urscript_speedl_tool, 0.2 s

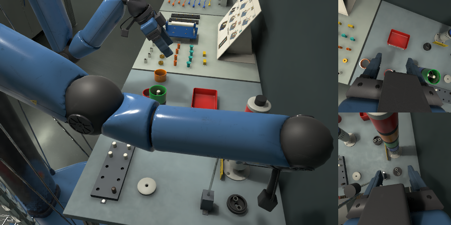R 210 464 336, 7 87 49, 99 1 -15, 68. L 6 438 793, 58 82 -1, -1 0 -100, 68. Base. Camera 1503, 2 69 72, 100 -2 0

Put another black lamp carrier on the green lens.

speedl(in_tool([-0.024, -0.003, 0.027, 0.02, -0.01, -0.07]), a=5) # right
rq_move(70) # right
speedl(in_tool([0.000, 0.000, 0.000, 0.00, 0.00, 0.00]), a=5) # left
rq_move(72) # left
set_base([0.000, 0.000, 0.00])
